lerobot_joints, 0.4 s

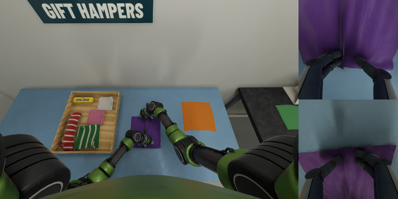R joints -24 11 61 41 -59 99, 470 23 17, 0 -1 -100, -4 -100 1, 30, tips 0 -23 145, 12 24 146, -12 24 147. L joints -33 -19 92 39 -58 104, 273 27 17, 0 2 -100, -4 -100 -2, 30, tips 0 23 145, 12 -24 147, -12 -23 146. Torso joints 801. Base. Head 0 60. Camera 97 0 990, 50 0 -87, 0 -100 0
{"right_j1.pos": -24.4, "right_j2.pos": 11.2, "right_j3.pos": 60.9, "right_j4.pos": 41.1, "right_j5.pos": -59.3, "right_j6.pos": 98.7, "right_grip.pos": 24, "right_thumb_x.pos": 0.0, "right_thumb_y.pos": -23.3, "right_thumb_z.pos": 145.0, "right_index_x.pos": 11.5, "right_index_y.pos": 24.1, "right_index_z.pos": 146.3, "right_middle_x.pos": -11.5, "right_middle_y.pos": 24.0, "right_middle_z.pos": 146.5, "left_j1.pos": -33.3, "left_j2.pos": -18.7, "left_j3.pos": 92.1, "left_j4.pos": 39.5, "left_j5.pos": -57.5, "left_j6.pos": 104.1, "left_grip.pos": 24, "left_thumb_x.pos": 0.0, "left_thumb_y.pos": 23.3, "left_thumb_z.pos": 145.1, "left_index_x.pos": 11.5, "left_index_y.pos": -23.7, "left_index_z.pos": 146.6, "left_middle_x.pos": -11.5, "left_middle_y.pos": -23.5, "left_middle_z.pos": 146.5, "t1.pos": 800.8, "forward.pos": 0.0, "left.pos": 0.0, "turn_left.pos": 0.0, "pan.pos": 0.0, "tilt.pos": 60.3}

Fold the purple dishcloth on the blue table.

{"right_j1.pos": -24.8, "right_j2.pos": 11.1, "right_j3.pos": 60.4, "right_j4.pos": 40.3, "right_j5.pos": -58.8, "right_j6.pos": 99.1, "right_grip.pos": 0, "right_thumb_x.pos": 0.0, "right_thumb_y.pos": 2.2, "right_thumb_z.pos": 135.5, "right_index_x.pos": 11.5, "right_index_y.pos": 3.0, "right_index_z.pos": 139.7, "right_middle_x.pos": -11.5, "right_middle_y.pos": 2.4, "right_middle_z.pos": 139.9, "left_j1.pos": -33.8, "left_j2.pos": -18.5, "left_j3.pos": 91.6, "left_j4.pos": 38.7, "left_j5.pos": -57.3, "left_j6.pos": 104.8, "left_grip.pos": 0, "left_thumb_x.pos": 0.0, "left_thumb_y.pos": -1.4, "left_thumb_z.pos": 134.5, "left_index_x.pos": 11.5, "left_index_y.pos": -3.3, "left_index_z.pos": 139.6, "left_middle_x.pos": -11.5, "left_middle_y.pos": -3.0, "left_middle_z.pos": 139.4, "t1.pos": 800.5, "forward.pos": -0.1, "left.pos": -0.1, "turn_left.pos": 0.0, "pan.pos": -0.1, "tilt.pos": 60.2}
